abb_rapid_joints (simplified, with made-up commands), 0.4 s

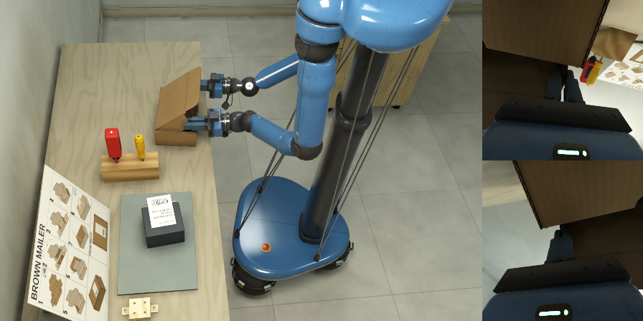R joints -28 -18 86 -126 -29 136, 479 -103 110, 99 9 -8, -8 99 6, 2. L joints -47 -15 83 -99 -59 117, 451 96 109, 98 19 -7, -20 98 -6, 12. Torso joints 835. Base. Camera 184 1304 1463, 3 -62 -78, -99 -14 7
T_ROB_R: MoveAbsJ [-27.8,-18.3,85.8,-126.4,-28.5,135.5], v10, fine, tool0;
T_ROB_R: g_MoveTo 1.8;
T_ROB_L: MoveAbsJ [-46.8,-14.9,82.8,-98.9,-58.9,116.6], v10, fine, tool0;
T_ROB_L: g_MoveTo 11.6;
Set_torso [835.3];
Set_base [0.0,0.0,0.0];

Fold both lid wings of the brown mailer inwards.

T_ROB_R: MoveAbsJ [-27.9,-18.3,85.7,-126.3,-28.8,135.3], v10, fine, tool0;
T_ROB_R: g_MoveTo 0.0;
T_ROB_L: MoveAbsJ [-47.8,-15.1,83.1,-98.5,-59.9,116.5], v20, fine, tool0;
T_ROB_L: g_MoveTo 19.8;
Set_base [0.1,0.1,0.0];
